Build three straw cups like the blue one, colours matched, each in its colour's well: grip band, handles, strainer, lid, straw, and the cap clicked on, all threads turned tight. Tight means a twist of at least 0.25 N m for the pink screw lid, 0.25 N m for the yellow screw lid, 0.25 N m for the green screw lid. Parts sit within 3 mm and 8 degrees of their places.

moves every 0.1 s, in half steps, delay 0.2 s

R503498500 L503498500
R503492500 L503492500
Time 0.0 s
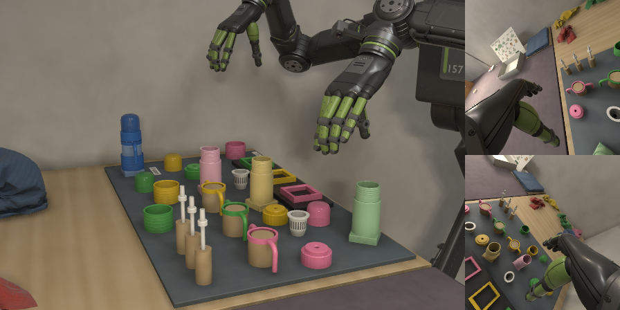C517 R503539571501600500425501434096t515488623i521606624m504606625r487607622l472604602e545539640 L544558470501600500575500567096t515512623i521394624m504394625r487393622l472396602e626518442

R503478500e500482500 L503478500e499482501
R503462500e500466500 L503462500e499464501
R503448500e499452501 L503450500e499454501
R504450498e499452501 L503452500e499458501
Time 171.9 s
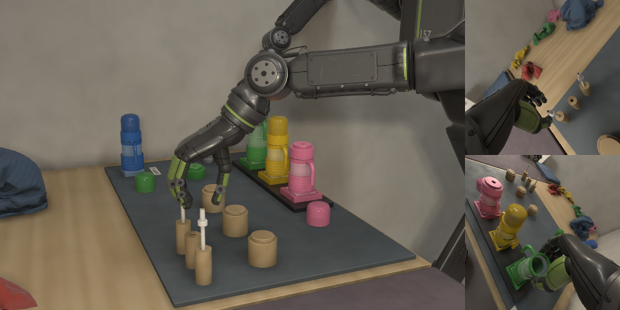C517 R516580609500600500438500422048t515515624i521578626m504577625r488572621l473573609e578485665 L486578456500600500600500502030t515476625i521431626m504431626r487431622l472429609e584519433

R503498497501500499500
R504502496500502497500
R504510496
R501516499
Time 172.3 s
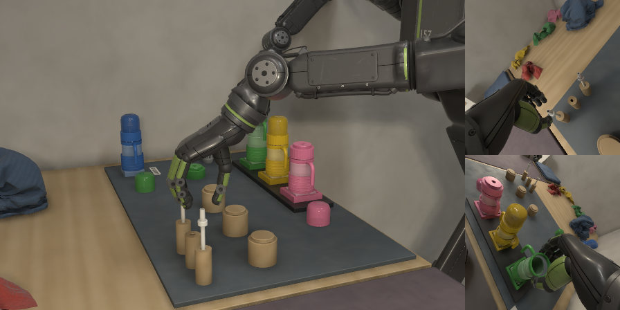C517 R516580609501600500438501422048t515515624i521578626m504577625r488572621l473573609e577485665 L486578456500600500600500502030t515476625i521431626m504431626r487431622l472429609e583519434

R503520500
R504522498
R503520500t502518497i498489498m501495499
R501518499
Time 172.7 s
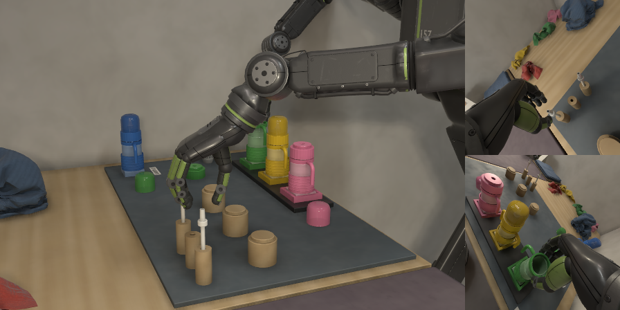C517 R516584609502600500437501422048t515515624i521578626m504577625r488572621l473573609e575488665 L486578456500600500600500502030t515476625i521431626m504431626r487431622l472429609e583519434

R501514499
R503508500
R503502500
hold
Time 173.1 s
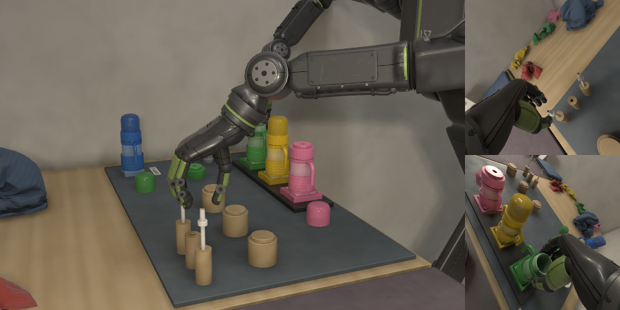C517 R516588609502600499437501422048t516515624i520578625m504577625r488572621l473573609e574490665 L486578456500600500600500502030t515476625i521431626m504431626r487431622l472429609e583519434

hold
Rt501513498i500491499m500496499
R503496497t500504500i500497500m500499500
R503494497t500499500i500501500m500501500r500501500l500501500
R503490500t500497500i500503500m500503500r500504500l500504500
R503474500t500496500i500505500m500505500r500506500l500506500
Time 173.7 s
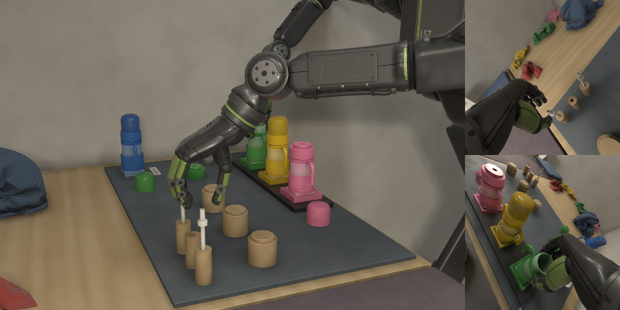C517 R516588609501600500437501422050t516514625i520579626m504578625r488572621l473573609e574490665 L486578456500600500600500502030t515476625i521431626m504431626r487431622l472429609e584519433

R501460499t500493500i500507500m500507500r500513500l500514500
R495454503500502500500t500495500i500504500l500511500
R485458508500504500500t499498500i501502500
R460476518500510500500
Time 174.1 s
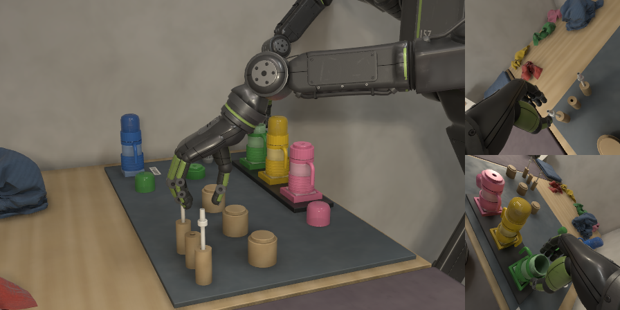C517 R516583609501600500437501422062t516508625i520585626m504584625r488582621l472585610e576486665 L486578456500600500600500502030t515476625i521431626m504431626r487431622l472429609e583519434

R437498529501514501500
R423516536500518500500t500501500
R420528539499522501500
R421538537500524503500
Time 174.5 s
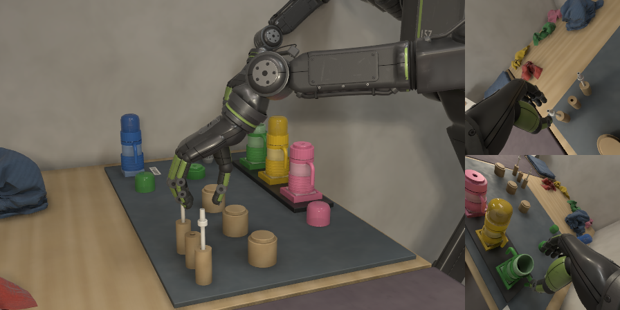C517 R507579613501600500432501427064t515507625i521586626m504586625r488586621l472588609e575488665 L486578456499600500600501502030t515476625i521431626m504431626r487431622l472429609e583519434

R427546534502524504500
R438554530501522501500
R450558526501518501500
R470552516501512501500
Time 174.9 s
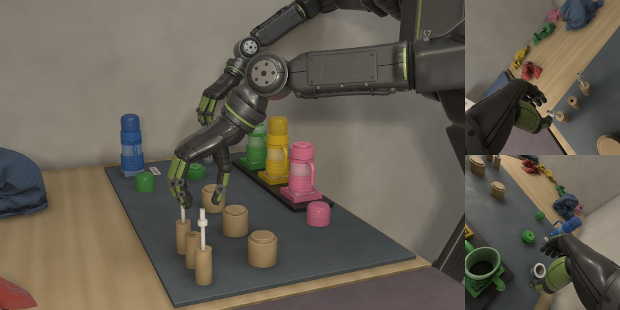C517 R489588621501600499420500439063t515508625i521586626m504586625r488586621l472588609e567501663 L486578456500600500600500502030t515476625i521431626m504431626r487431622l472429609e584519433

R488540508501508501500
R499518501
R501502499
hold
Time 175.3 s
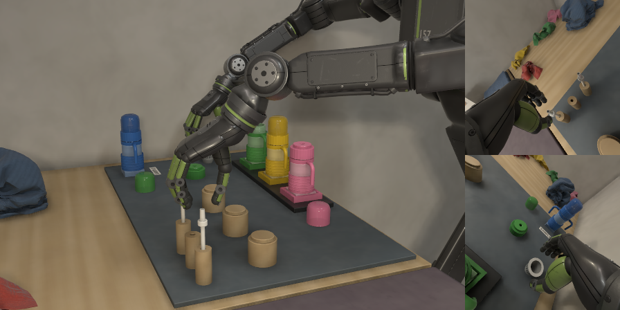C517 R482600625501600499415501448063t515508625i521586626m504586625r488586621l472588609e562511660 L486578456500600500600500502030t515476625i521431626m504431626r487431622l472429609e584519433

hold
R501512499t500505500i500496500m500495500r500495500l500495500
R500528497
R501528499i500496500m500495500r500495500l500496500
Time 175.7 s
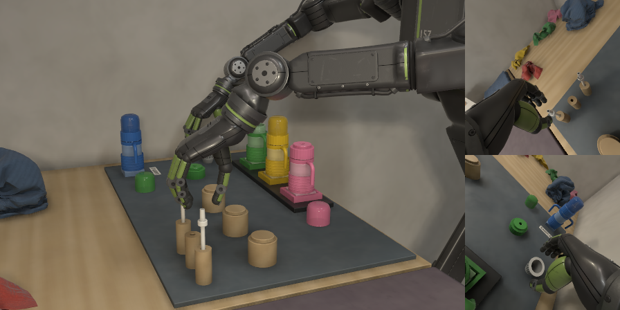C517 R481601625500600500414500448063t515508625i521586626m504586625r488586621l472588609e562513659 L486578456500600500600500502030t515476625i521431626m504431626r487431622l472429609e584519433

R501520499t500504500i500495500m500495500r500495500l500495500
R503510500t500504500m500495500r500495500l500495500
Rt500504500i500495500m500495500r500495500l500495500
Rt500504500i500495500m500495500r500495500l500495500
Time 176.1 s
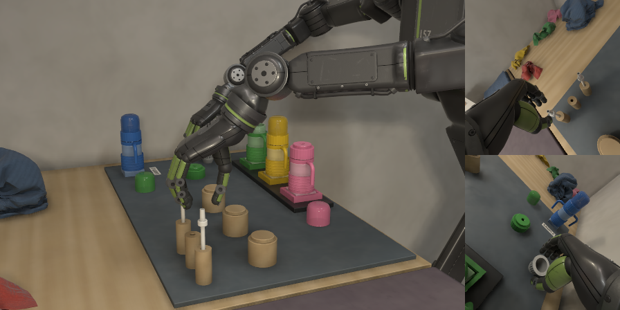C517 R481606625501600500414500448052t515513625i521581626m504580625r488580621l472582609e561516658 L486578456500600500600500502030t515476625i521431626m504431626r487431622l472429609e584519433

Rt500504500i500494500m500495500r500495500l500495500
Rt500504500i500494500m500495500r500495500l500495500
R501496499t500505500i500494500m500495500r500496500l500495500
Rt500505500i500494500m500495500r500496500l500495500
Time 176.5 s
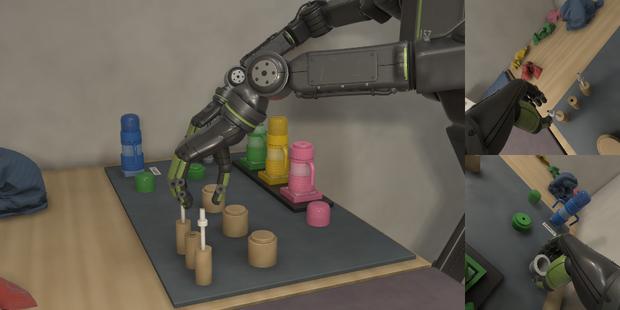C517 R481607625500600500414500448041t515518625i521574626m504573625r488573621l472575609e561516658 L486578456500600500600500502030t515476625i521431626m504431626r487431622l472429609e584519433

Rt500505500i500494500m500495500r500496500l500495500
Rt500500499i500499500m500495500r500496500l500495500
Rt500505499i500497499m500499499r500494500l500496500
R504494498t500510498i500495498
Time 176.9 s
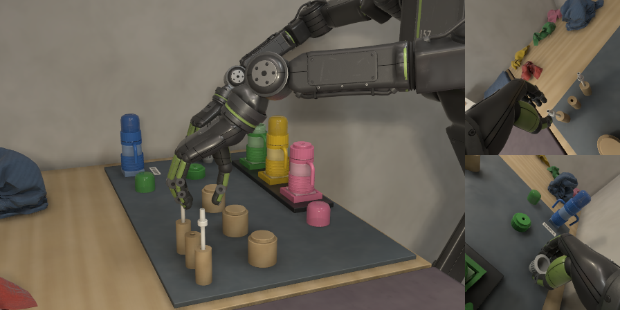C517 R481607625501600500414500448032t515521625i521568626m504568626r488568621l472568609e561516658 L486578456500600500600500502030t515476625i521431626m504431626r487431622l472429609e584519433

R504478498t501513498i500494498m500499499
R508458497t501511498
R521436492i499493499m500497499
R536422484
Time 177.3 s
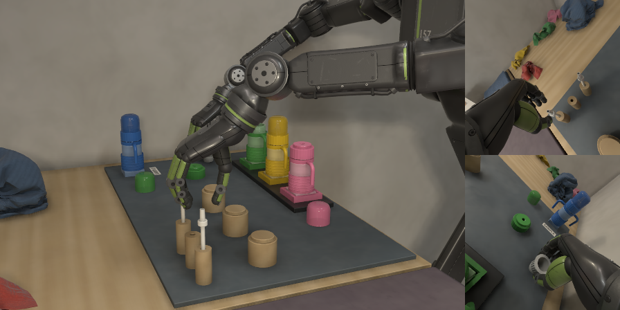C517 R481605625501600500414500448030t515523624i521568625m504568625r488562621l472564609e561515658 L486578456500600500600500502030t515476625i521431626m504431626r487431622l472429609e584519433

R550418477
R558420474t501511498i500492498m501496499
R563426471
R568430469
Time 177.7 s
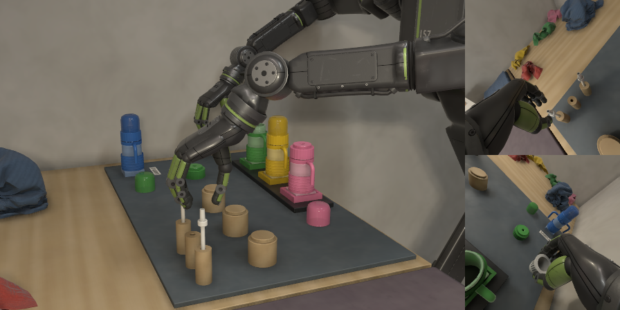C517 R488590622500600500414500448030t515523624i521569626m504568625r488562621l472564609e567502663 L486578456500600500600500502030t515476625i521431626m504431626r487431622l472429609e584519433

R572438468
R576446466e546446503
R572464468
R562484472
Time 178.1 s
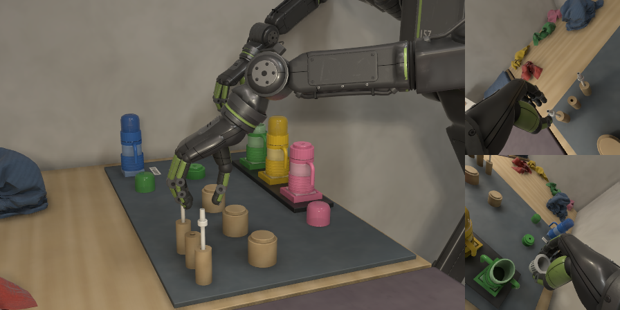C517 R502575616500600500414500448030t515523624i521568626m504568625r488562621l472564609e576486665 L486578456500600500600500502030t515476625i521431626m504431626r487431622l472429609e584519433

R541508481
R522522490
R510516495
hold
